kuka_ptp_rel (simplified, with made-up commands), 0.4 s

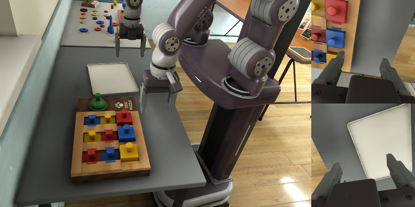R joints 0 0 33 115 0 34 -83, 349 -187 156, -1 0 -100, 99 -12 -1, 94. L joints 1 -1 35 112 -1 34 -97, 356 193 157, 1 1 -100, -99 12 -1, 75. Torso joints 639. Base. Camera 588 718 603, -32 -73 -60, -94 31 12

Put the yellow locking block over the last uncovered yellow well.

L: PTP_REL {A1 -0.49, A2 -0.91, A3 0.27, A4 1.15, A5 0.70, A6 -0.52, A7 -0.06}
L: GRIP(94.0)
